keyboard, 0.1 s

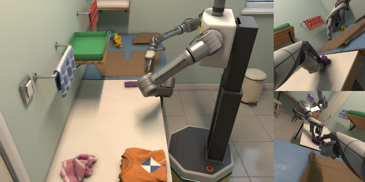R 94 931 1658, -11 95 -28, -35 -31 -89, 0, tips 27 85 102, 31 119 131, 5 43 70, -11 41 63. L 59 961 1503, -47 80 37, 63 60 -49, 0, tips 17 -40 133, 17 -63 135, 7 -48 67, -11 -47 60. Base. Camera 984, 0 57 82, 100 1 0

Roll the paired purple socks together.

L> d1 k1 l1 thumb 0 -1 0 index 1 1 0
